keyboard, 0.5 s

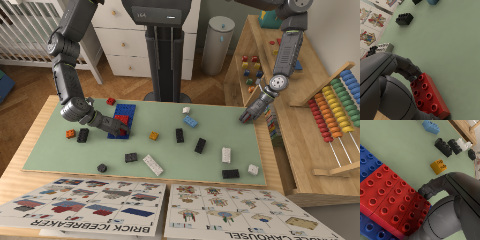R -261 666 337, -1 100 0, 100 1 -5, 79, tips 13 -7 104, 20 85 105, 6 86 105, -8 33 52, -18 33 47. L 346 671 426, 0 100 -1, 76 0 65, 57, tips 12 -4 105, 20 -73 105, 5 -74 105, -8 -34 53, -17 -33 47. Base. Camera 700, 2 86 51, 100 -3 0

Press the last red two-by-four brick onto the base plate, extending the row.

R> a26 r45 w1 e7 x3 thumb 0 1 0 ring 0 0 3 little 0 0 2 L> a110 r22 w1 i1 e6 x15 ring 0 0 -2 little -1 -1 -3
